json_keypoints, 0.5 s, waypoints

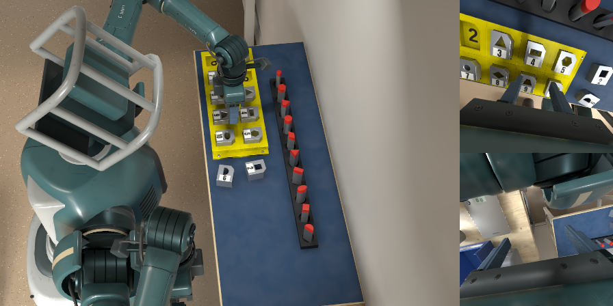R 180 -281 304, 0 0 -100, 0 100 0, 110. L 335 312 52, 0 0 -100, 4 -100 0, 54. Base. Camera 218 -812 1429, 6 58 -81, 99 -11 -1
{"right": {"points": [180.1, -281.2, 424.2, 180.0, -345.8, 304.0, 180.0, -215.8, 304.4]}, "left": {"points": [335.8, 311.1, 171.8, 336.7, 274.6, 51.7, 334.1, 348.4, 51.9]}, "base": [0.0, 0.0, 0.000]}

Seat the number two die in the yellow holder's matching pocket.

{"right": {"points": [180.2, -281.6, 424.0, 180.0, -346.1, 303.7, 179.9, -216.1, 304.3]}, "left": {"points": [375.4, 171.0, 159.3, 378.6, 133.6, 39.5, 369.9, 207.0, 39.2]}, "base": [-0.1, 0.1, 0.000]}
